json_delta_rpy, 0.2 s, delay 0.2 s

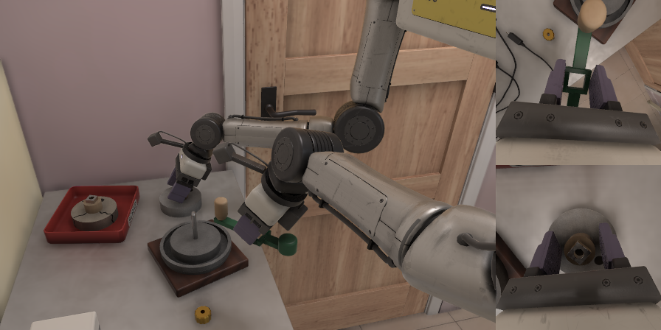R 486 -341 49, 50 -8 -86, -15 -99 0, 52. L 414 12 188, 30 -38 -88, -79 -61 0, 34. Base. Camera 592 510 611, -28 -82 -51, -95 32 0

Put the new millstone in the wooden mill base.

{"right": {"grip": 0.30}, "left": {"grip": 0.29}}
